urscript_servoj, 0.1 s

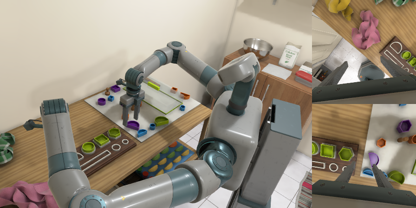R joints 96 38 -95 118 93 -86 99, 527 -150 90, 1 0 -100, -33 -94 0, 68. L joints 111 59 -94 106 104 -100 76, 553 369 226, -1 0 -100, 48 -88 0, 128. Torso joints 640. Base. Camera 86 917 1023, 23 -78 -58, -93 -36 11
servoj([1.6718, 0.6581, -1.6589, 2.0543, 1.6162, -1.5064, 1.7312]) # right
rq_move(120) # right
servoj([1.9301, 1.0312, -1.6445, 1.8448, 1.8169, -1.7466, 1.3262]) # left
rq_move(0) # left
set_torso([0.640])
set_base([0.000, 0.000, 0.0000])

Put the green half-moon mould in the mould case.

servoj([1.6762, 0.7335, -1.6585, 2.1209, 1.6267, -1.5134, 1.5121]) # right
servoj([1.9348, 1.0290, -1.6422, 1.8414, 1.8205, -1.7524, 1.3259]) # left
set_torso([0.637])
set_base([0.000, 0.000, 0.0003])
